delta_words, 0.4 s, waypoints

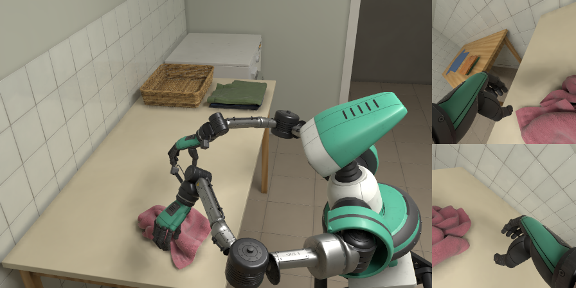R -154 888 1330, -16 99 4, -96 -17 24, 52, tips 15 13 125, 21 80 126, 4 80 125, -13 80 122, -28 82 109. L -180 932 996, -3 100 -1, 79 3 61, 33, tips 15 -23 125, 21 -71 125, 4 -71 126, -12 -72 121, -28 -74 109. Base. Camera 1046, -2 52 86, 100 4 0

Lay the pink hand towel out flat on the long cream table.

R right 0 tipaway 0 open 1t500500500i500500500m500500500r500500500l500500500 L right 17 down 44 near 4 ccw 27 tipright 2 open 1t500500499i500500500m500500499r500499500l500500500 B500500500
